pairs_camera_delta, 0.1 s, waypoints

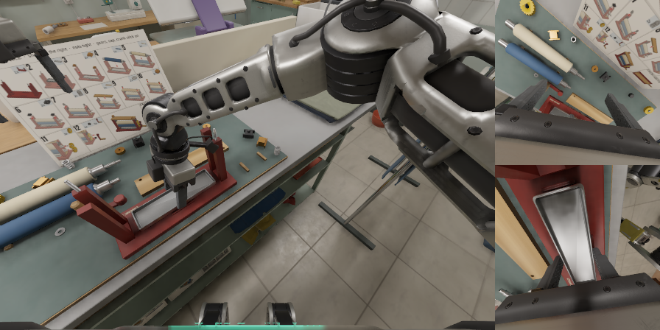R -177 71 437, -20 75 63, 65 58 -49, 56. L -431 -132 360, 0 64 77, 44 -69 57, 110. Base. Head 0 50. Camera 1310, 0 -64 -77

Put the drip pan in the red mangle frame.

R: position x=+0 y=+3 z=+3 rotation rx=+0.0 ry=+0.4 rz=+0.6 grip=-10 | L: position x=+0 y=+0 z=+1 | base forward=+0 left=+0 turn_left=+0.0 | head pan=-0.5 tilt=+0.0
